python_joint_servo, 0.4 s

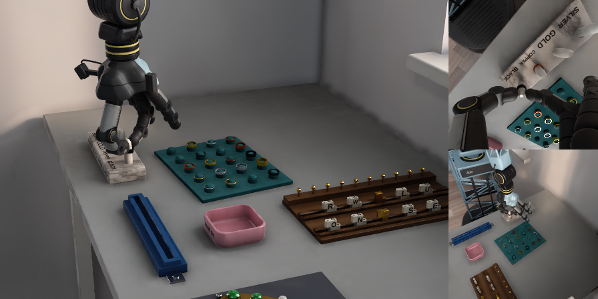R joints 1 27 13 139 -21 13 -20, 475 86 839, 2 3 -100, 63 78 4, 13, tips 0 -22 158, 30 118 163, 0 14 160, -30 118 163. Torso joints 484. Base. Camera 376 -1213 1390, 19 90 -40, 98 -21 0
arm.servo_j([0.021, 0.472, 0.234, 2.433, -0.366, 0.235, -0.346])
arm.gripper.move(0.013)
arm.move_thumb(0.000, -0.022, 0.158)
arm.move_index(0.030, 0.118, 0.163)
arm.move_middle(0.000, 0.014, 0.160)
arm.move_ring(-0.030, 0.118, 0.163)
torso.move(0.484)
base.move(0.000, 0.000, 0.000)

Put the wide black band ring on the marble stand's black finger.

arm.servo_j([-0.032, 0.525, 0.175, 2.432, -0.394, 0.174, -0.319])
arm.gripper.move(0.010)
arm.move_thumb(0.000, -0.020, 0.157)
arm.move_index(0.030, 0.117, 0.163)
arm.move_middle(0.000, 0.013, 0.159)
arm.move_ring(-0.030, 0.117, 0.163)
